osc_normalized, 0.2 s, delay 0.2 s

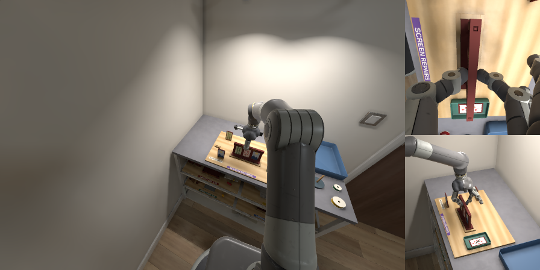R 696 108 136, 8 -2 -100, 99 -11 8, 10, tips 0 -18 175, 30 94 177, 0 15 178, -30 95 177. Camera 19 184 783, 70 24 -67, 32 -95 0

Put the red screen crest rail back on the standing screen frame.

[-0.022, -0.001, 0.174, 0.000, 0.000, 0.000, 0.58, 0.000, -0.067, 0.000, 0.000, 0.082, -0.041, 0.000, 0.075, -0.003, 0.000, 0.082, -0.041]
